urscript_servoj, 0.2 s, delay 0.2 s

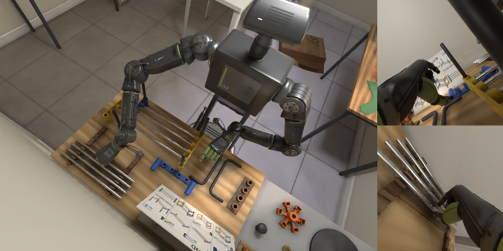R joints 57 44 -83 75 17 -54 53, 608 -364 42, 9 -42 -90, 99 0 10, 7, tips 15 31 125, 16 63 125, 6 43 74, -10 40 66, -22 39 59. L joints -1 33 -70 124 -76 -64 86, 339 41 122, 75 -13 -64, -63 11 -76, 50, tips 15 -3 124, 15 -91 125, 7 -44 74, -10 -41 66, -21 -39 59. Torso joints 454. Base. Camera 682 55 1037, -43 -17 -89, -55 83 11
servoj([1.0033, 0.7700, -1.4409, 1.3068, 0.3045, -0.9367, 0.9181]) # right
rq_move(236) # right
set_thumb([0.015, 0.031, 0.125]) # right
set_index([0.016, 0.063, 0.125]) # right
set_middle([0.006, 0.043, 0.074]) # right
set_ring([-0.010, 0.040, 0.066]) # right
set_little([-0.022, 0.039, 0.059]) # right
servoj([-0.0168, 0.5684, -1.2256, 2.1620, -1.3230, -1.1135, 1.4927]) # left
rq_move(123) # left
set_thumb([0.015, -0.003, 0.124]) # left
set_index([0.015, -0.091, 0.125]) # left
set_middle([0.007, -0.044, 0.074]) # left
set_ring([-0.010, -0.041, 0.066]) # left
set_little([-0.021, -0.039, 0.059]) # left
set_torso([0.454])
set_base([0.000, 0.000, 0.0000])

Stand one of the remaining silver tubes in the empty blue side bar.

servoj([0.9976, 0.7550, -1.4727, 1.2459, 0.2918, -0.8814, 0.9452]) # right
rq_move(237) # right
set_thumb([0.016, 0.031, 0.124]) # right
set_little([-0.021, 0.039, 0.059]) # right
servoj([-0.0167, 0.5685, -1.2257, 2.1631, -1.3227, -1.1138, 1.4919]) # left
rq_move(124) # left
set_thumb([0.016, -0.003, 0.124]) # left
set_index([0.016, -0.091, 0.125]) # left
set_middle([0.007, -0.044, 0.073]) # left
set_ring([-0.010, -0.041, 0.065]) # left
set_little([-0.021, -0.039, 0.060]) # left
set_base([0.000, 0.000, 0.0002])
